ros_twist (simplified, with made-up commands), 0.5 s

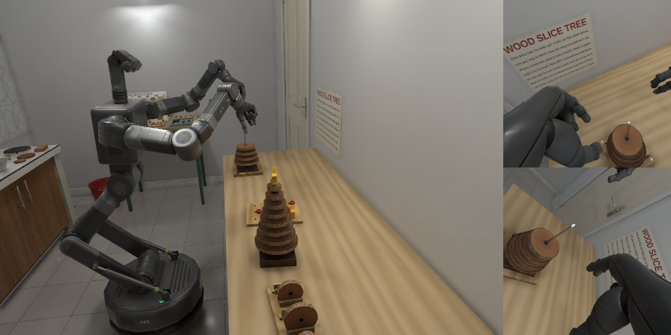R 585 -56 280, 31 -3 -95, 35 93 8, 96, tips 15 -12 123, 23 106 124, 6 107 125, -10 40 66, -21 40 59. L 551 200 364, -4 -40 -91, -100 9 0, 20, tips 15 -23 124, 15 -71 126, 7 -43 74, -10 -40 66, -21 -39 59. Base. Camera 490 -1504 628, 6 93 -35, 99 -9 -6

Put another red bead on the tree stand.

right_twist: {linear: {x: 0.006, y: -0.081, z: 0.057}, angular: {x: -0.44, y: -0.35, z: 0.45}}
right_gripper: {position: 0.096}
right_thumb: {thumb_x: 0.000, thumb_y: 0.000, thumb_z: 0.000}
right_index: {index_x: 0.000, index_y: 0.000, index_z: 0.000}
right_middle: {middle_x: 0.000, middle_y: 0.000, middle_z: 0.000}
right_ring: {ring_x: 0.000, ring_y: 0.000, ring_z: 0.000}
right_little: {little_x: 0.000, little_y: 0.000, little_z: 0.000}
left_twist: {linear: {x: 0.000, y: 0.000, z: 0.000}, angular: {x: 0.00, y: 0.00, z: 0.00}}
left_gripper: {position: 0.020}
left_thumb: {thumb_x: 0.000, thumb_y: 0.000, thumb_z: 0.000}
left_index: {index_x: 0.000, index_y: 0.000, index_z: 0.000}
left_middle: {middle_x: 0.000, middle_y: 0.000, middle_z: 0.000}
left_ring: {ring_x: 0.000, ring_y: 0.000, ring_z: 0.000}
left_little: {little_x: 0.000, little_y: 0.000, little_z: 0.000}
cmd_vel: {linear: {x: 0.000, y: 0.000}, angular: {z: 0.000}}
